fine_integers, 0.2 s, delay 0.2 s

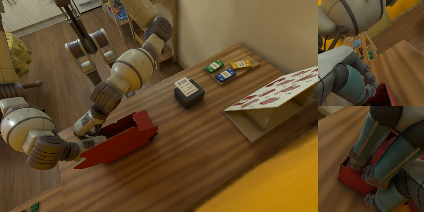R 636 -179 29, -1 -16 -99, 6 98 -16, 4, tips 22 47 151, 29 71 153, 6 71 152. L 576 -164 99, 1 -14 -99, -1 99 -14, 0, tips 20 -54 151, 31 -62 154, 6 -61 153. Base. Camera 952 35 688, -49 18 -85, 50 86 -11
63636,-17920,2899,-984,-31270,2543,357,2232,4708,15055,2919,7072,15256,608,7138,15187,57586,-16403,9896,-174,31273,-2238,0,2016,-5356,15071,3134,-6232,15362,608,-6076,15284,0,0,0

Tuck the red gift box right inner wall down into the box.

63630,-17966,2033,-973,-31223,2614,0,2607,7522,13834,2909,5423,14540,639,6461,14914,57747,-16475,8025,-182,31270,-2237,0,2042,-5250,15020,3085,-6216,15384,508,-6145,15405,-2,1,-1
